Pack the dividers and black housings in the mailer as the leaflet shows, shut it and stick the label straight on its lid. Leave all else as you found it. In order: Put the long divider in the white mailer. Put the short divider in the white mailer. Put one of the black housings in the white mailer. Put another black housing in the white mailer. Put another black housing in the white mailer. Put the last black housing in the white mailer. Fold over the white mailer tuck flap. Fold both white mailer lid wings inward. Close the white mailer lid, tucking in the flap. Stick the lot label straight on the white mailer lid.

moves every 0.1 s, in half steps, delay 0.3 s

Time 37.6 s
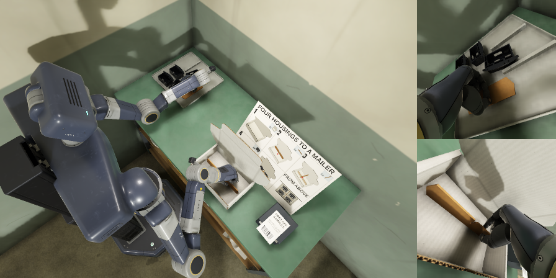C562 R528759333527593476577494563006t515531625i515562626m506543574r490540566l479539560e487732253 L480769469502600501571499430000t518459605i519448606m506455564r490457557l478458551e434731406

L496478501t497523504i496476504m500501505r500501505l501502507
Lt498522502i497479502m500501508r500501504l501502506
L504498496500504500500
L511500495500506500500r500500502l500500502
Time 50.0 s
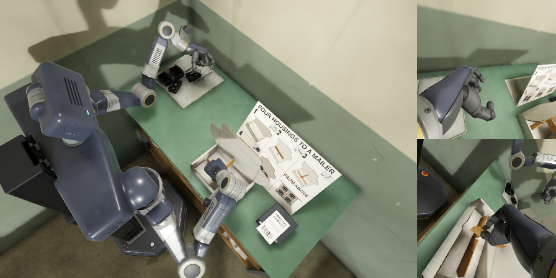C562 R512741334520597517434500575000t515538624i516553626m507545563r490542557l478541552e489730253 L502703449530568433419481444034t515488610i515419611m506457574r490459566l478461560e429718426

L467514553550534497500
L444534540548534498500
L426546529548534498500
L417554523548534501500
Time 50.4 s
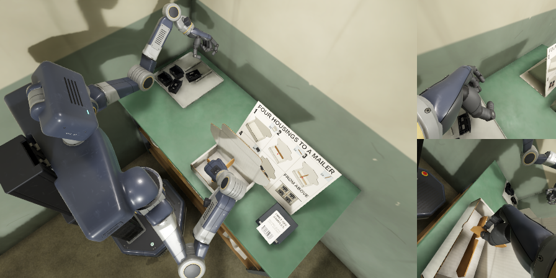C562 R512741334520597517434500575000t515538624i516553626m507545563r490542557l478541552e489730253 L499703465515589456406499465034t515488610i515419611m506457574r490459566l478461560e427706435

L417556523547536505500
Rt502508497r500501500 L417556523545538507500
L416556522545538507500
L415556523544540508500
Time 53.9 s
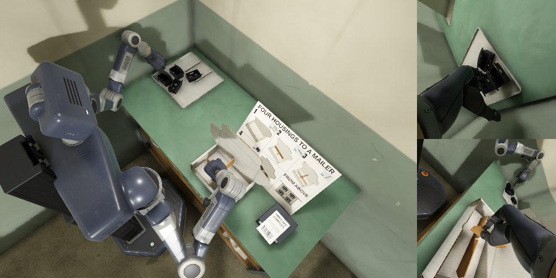C562 R512741334520597517434501575000t515538624i516553626m507545563r490543557l478541552e489730253 L437746489505583556424467556071t515512623i515394623m506457574r490459566l478461560e386738427

R499532499507506507500 Lt499491500i500511500
R499532499504504504500 Lt499490499i500512500
R499528499 Lt500490499i500512500
R499526499 Lt500490500i500512500
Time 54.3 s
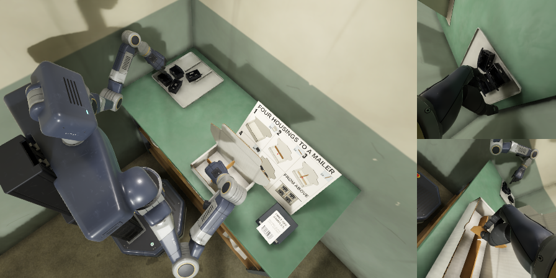C562 R512747335515596522438492578000t515538624i516553626m507545563r490543557l478541552e481736254 L437746489505583556424467556045t515495625i515413625m506457574r490459566l478461560e386738427

R499526499e487504501 Lt500490500i500512500
R499528499 Lt500491500i500511500
R499526499 Lt500490500i500506500
R499520499 Lt500499499i500503499
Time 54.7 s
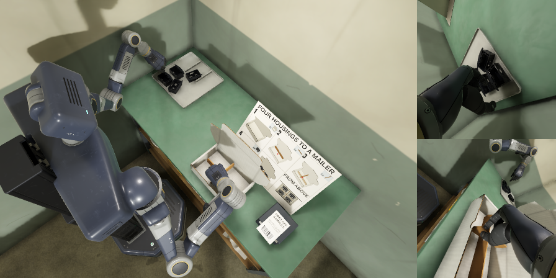C562 R512753335514596523439490578000t515538624i516553626m507545563r490543557l478541552e477739255 L437746489505583556424467556025t515483624i515428626m507457574r490459566l478461560e386738427

R497514500 Lt501495499i501507498m500500498r500500498l501500498
R499508499 Lt500499500i500501500m499500500r500501500l501500500
Lt500496500i500503500r500500499l501500500
Lt501494499i501505499m500500497r500500497l500500498
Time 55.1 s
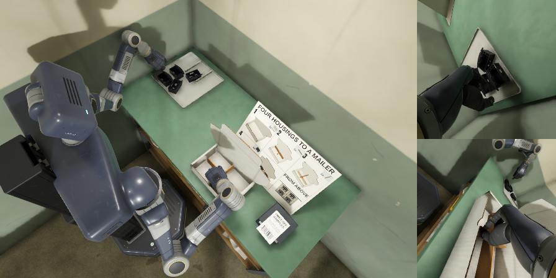C562 R512758335514596523439490578000t515538624i516553626m507545563r490543557l478541552e474741256 L437746489505583556424467556012t515474624i515437625m507457574r490459566l478461560e386738427

Lt500501500i500499500m500500501r500500501l500500501
Rt503507498 Lt499500501i499496501l500500501
L499500499i499495501r500500502
L497508497t500499500
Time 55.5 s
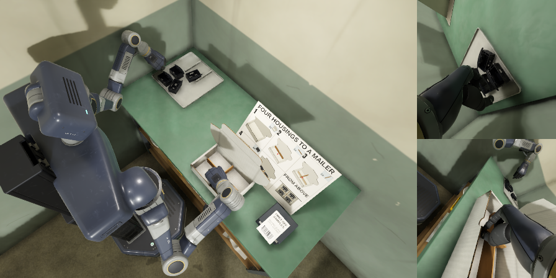C562 R512759335514596523439490579000t515539624i516553626m507545563r490543557l478541552e474741256 L437746489505583556424467556004t516469623i516442624m506457572r490460564l479461558e386738427

L497522497
L497542497
L497558497
L497550497
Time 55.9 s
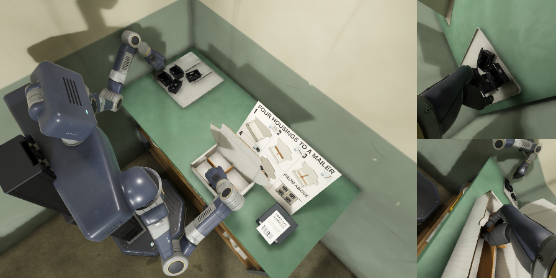C562 R512759335514596523439490579000t515538624i516553626m507545563r490543557l478541552e474741256 L437747489505583556424467556008t515470624i515438625m506457575r490460566l479461560e385739426

L497534497
L499522499
L499516499
L499508499
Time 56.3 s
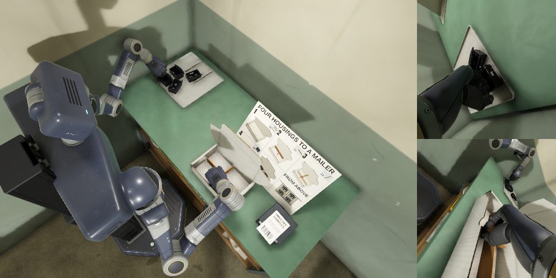C562 R512759335514596523439490579000t515538624i516553626m507545563r490543557l478541552e474741256 L437758489505583556424467556008t515470624i515437625m506457575r490460566l479461560e385743421

L499502499
hold
hold
hold
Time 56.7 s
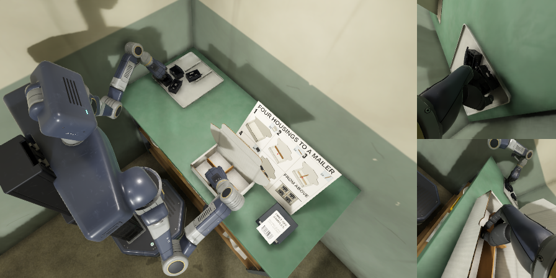C562 R512759335514596523439490579000t515538624i516553626m507545563r490543557l478541552e474741256 L437761489505583556424467556008t515470624i515437625m506457575r490460566l479461560e384744420

hold
L500498497
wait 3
Rt501504499i501496498 Lt500496500i500504500
Rt499500500i500499500
Rt500499500i500502500 Lt500496500i500504500
Rt501497500i500502500 Lt500496500i501504500
Rt501496500i500504500 Li501504500
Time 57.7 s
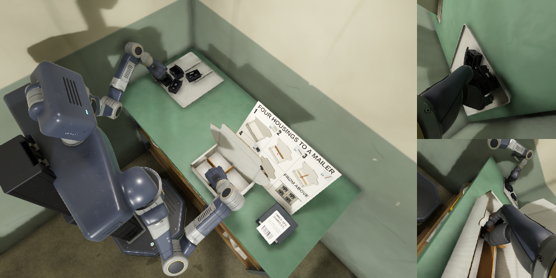C562 R512759335514596523439490579000t515538624i516554626m507545563r490543557l478541552e474741256 L437761489505583556424467556003t515467624i516440625m506457575r490460566l479461560e384744420

Rt500494500i499508500m500500502r500500502l500500502 Lt500497500i501505500
Rt500496500m500499505r500498503l501498503 Lt500496500i500505500
Rt500499500m500499503r500497504l500499502 Lt500496500
Ri500501500m500499506r500499503l501498503 Lt500497499i500504498m500500499
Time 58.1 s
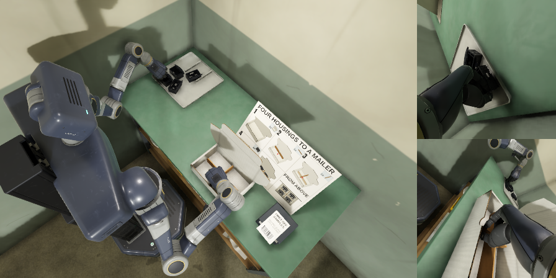C562 R512759335514596523439490579003t515533624i516558626m507545564r490543557l478541552e474741256 L437761489505583556424467556000t515464624i517445626m506457575r490460566l479461560e384744420

Rm500500505r500500502l501498503 Lt501490496i502510495m500500497r500500497l500500498
Rm500500505r500500502 Lt502484494i503516493
Rr500500502l500500502 Lt502484494m500500497r500500497l501500497
Rm500500502r500500502 Lm500500497r500500497
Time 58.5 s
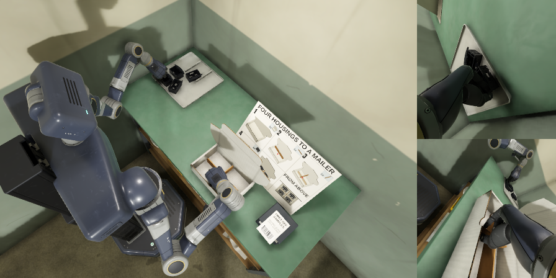C562 R512759335514596523439490579005t515532624i516562626m507543571r490540562l479539556e474741256 L437761489505583556424467556000t515462624i516447625m506457573r490460565l479461559e384744420

Rr500500502 Lm500500497r500500497l501499498
Rr500500502l500500501 Lm500500497r500500497l500500498
Lm501500497r500500497l500500498
Rr500500501
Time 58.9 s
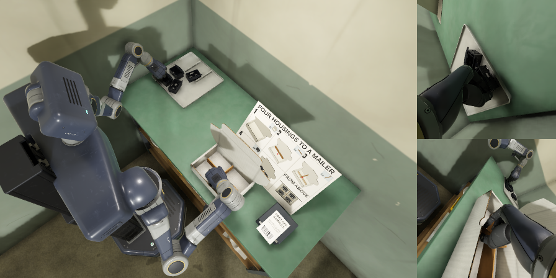C562 R512759335514596523439490579005t515532624i516562626m507543574r490540564l478539558e474741256 L437761489505583556424467556000t515462624i517448625m506457569r490460561l479460556e384744420

R499488499 L500490500m500500497r500499497l500499498
R499468499 L499472499
R499444499 L503454492
R500424497 L509440480501502499500m500499498r500499499l500499499
R513424488506508503500e536470483 L518442455500502497500
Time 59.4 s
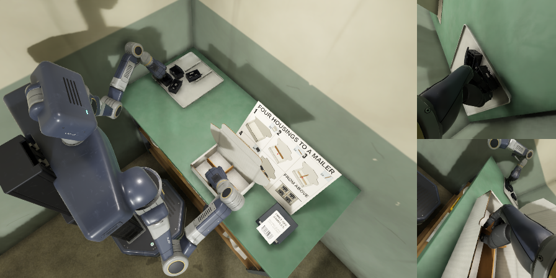C562 R512757335514596523439490579005t515532624i516562626m507543574r490540566l478539559e475740256 L437760489505583556424467556000t515462624i517448625m507457565r490459558l479460553e385743421

R532440470513522507500 L533458422499504496500
R549460450521536510500 L545472399500506494500i503516493m500499499r499499499l500499499
R561478439525542512500 L548476394499506493500e509520469
R565486435527546511500e454538524 L548478394497504494500
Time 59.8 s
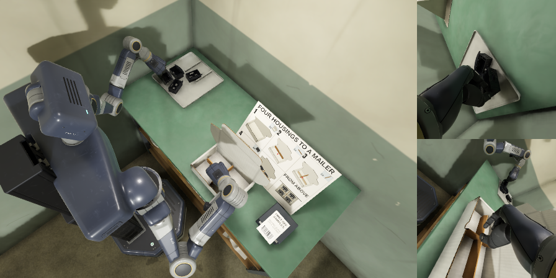C562 R515742333514596525443487581005t515532624i516562626m507543574r490540566l478539559e481734252 L440748482507583556424468557000t514460623i517448625m506456563r490458557l478459552e387743421

R565488435527546508500e462552553 L548480394497504494500
R557496438528546506500e467552564 L548480397497506494500
R546504438528546506500e466548566 L548480397497506494500
R533508441525548506500e467544573 L547480395497506494500
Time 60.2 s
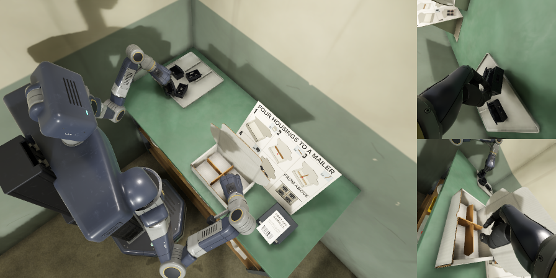C562 R528737320516591538473467590005t515532624i516562626m507543574r490540566l478539559e472742258 L451743458513582555425471560000t515459623i521448625m506455562r490458556l478458551e390747414

R520512448521548508500e470538581 L545478397497506494500t504488495r500499500
R510518455518550508500e468534588 L545478397496506493500
R503524456518550508500e467528590 L547480395496506493500
R498526455518550508500e465520588 L545480397497504494500
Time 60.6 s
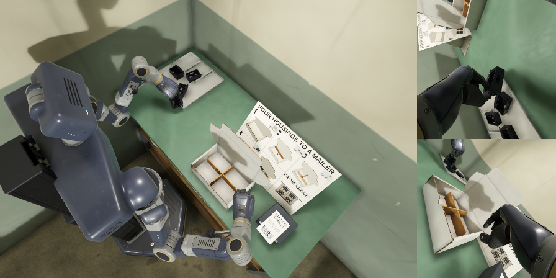C562 R539737307527583549508448585005t515532624i516562626m507543574r490540566l478539559e464752274 L463738434519582553427475564000t515459623i521448625m506455562r490458556l478458551e395748411

R496528455520550506500e464512584 L547478395499504493500
R494526459520544503500e466506571 L547478395497506491500
R495522466516534502500 L547478395496506493500t505488496i499517492
R496514479508522500500 L547478395496506496500
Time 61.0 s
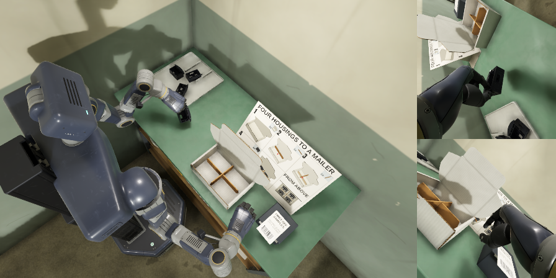C562 R540743297541578548541437566005t515532624i516562626m507543574r490540566l478539559e456757293 L474734411524583551428480567000t515459623i521448625m506455562r490457556l478458551e404747410

R497504491504510499500 L547478395497506494500
L545480397496506493500t506487495i502516493
R499498499500500500500 L545478397496506493500
L545478397496508493500
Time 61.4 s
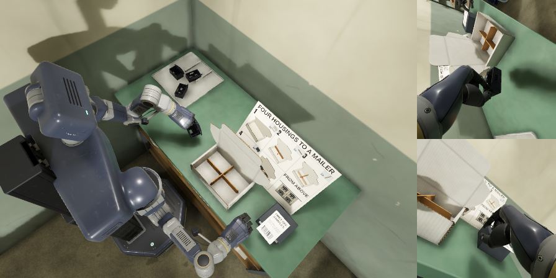C562 R540747291551573545555432549005t515532624i516562626m507543574r490540566l478539559e452757301 L485729388530582548430484570000t515460623i518448625m506455562r490457556l478458551e419741408

L547478395496508493500i496517491
L545478397494506494500
L547478398494506494500
L551484402
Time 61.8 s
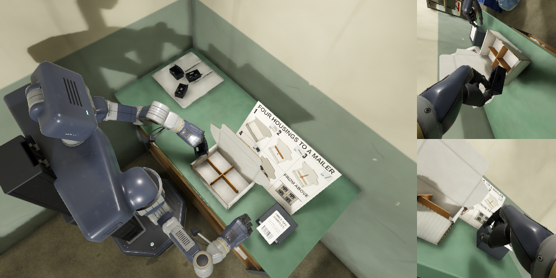C562 R540747291551573545555432548005t515532624i516562626m507543574r490540566l478539559e452757301 L496725364536582544433489574000t518459623i524449625m506455562r490457556l478458551e434734401

L559494414500500497500t506487495i499516492
L569514442506492506500
L580540482512480522500i500516493
L585558511513472529500i503514494
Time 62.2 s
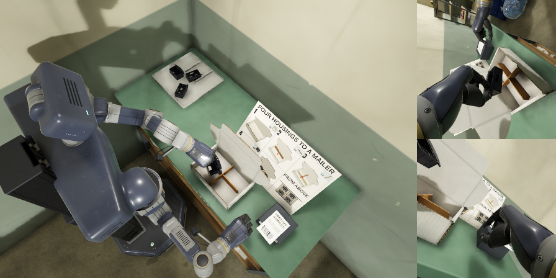C562 R540747291551573545555432548005t515532624i516562626m507543574r490540566l478539559e452757301 L508721342539582542435492576000t516459623i520448625m506455562r490457556l478458551e445725389

L577562520511474526500
L565562522508478523500
L538556517504486516500t504487495i501516493
L511548509
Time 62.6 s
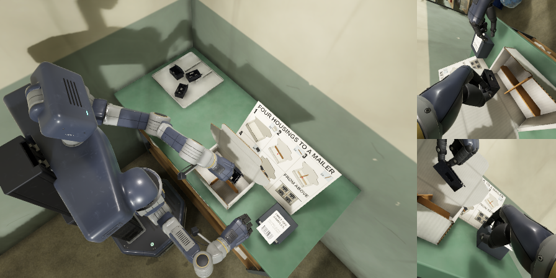C562 R540747291551573545555432548005t515532624i516562626m507543574r490540566l478539559e452757301 L525731338517583553427475563000t518460623i518447625m506455562r490457556l478458551e453714377

L500530506
hold
L498500504
hold
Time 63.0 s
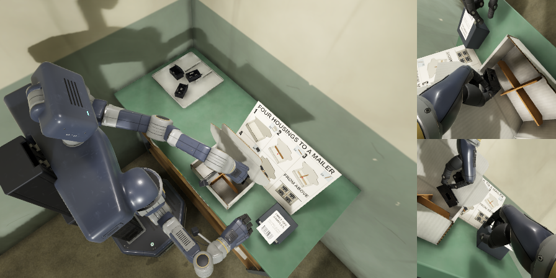C562 R540747291551573545555432548005t515532624i516562626m507543574r490540566l478539559e452757301 L532742340505582557425466556000t518460623i519447625m506455562r490457556l478458551e454712373

hold
hold
hold
L494498503
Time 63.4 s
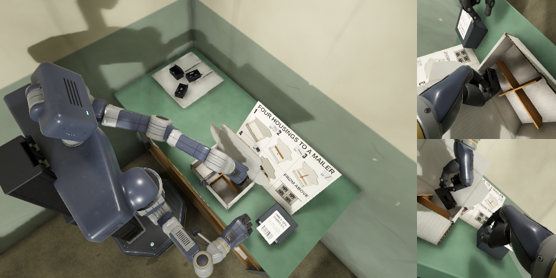C562 R540747291551573545555432548005t515532624i516562626m507543574r490540566l478539559e452757301 L532743341505582556425466556000t518460623i519447625m506455562r490457556l478458551e453712374

hold
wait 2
L497508500496508496500
L496518498493514493500
L494532500492516491500
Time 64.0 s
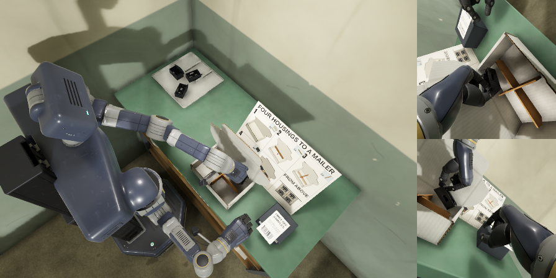C562 R540747291551573545555432548005t515532624i516562626m507543574r490540566l478539559e452757301 L531743341505582556425466556000t518460623i519447625m506455562r490457556l478458551e453713374

L497542500492516491500
L497548500
L497548500
L496544501499500499500
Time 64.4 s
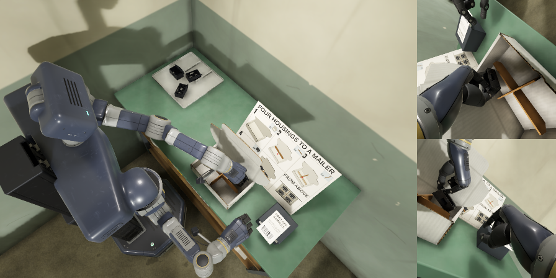C562 R540747291551573545555432548005t515532624i516562626m507543574r490540566l478539559e452757301 L532748340515585551429473565000t518460623i519447625m506455562r490457556l478458551e449720379

L494534503
L493524504
L494516503
hold
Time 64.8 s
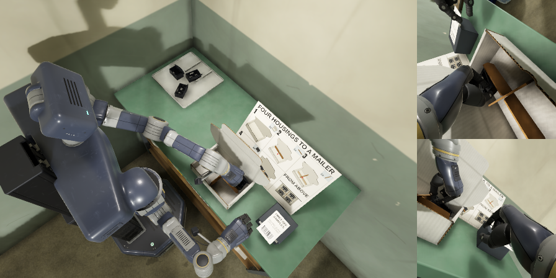C562 R540747291551573545555432548005t515532624i516562626m507543574r490540566l478539559e452757301 L532759341517585549430475567000t519460623i519448625m506455562r490457556l478458551e446725380

L499500501
hold
hold
Lt501492498i500508497
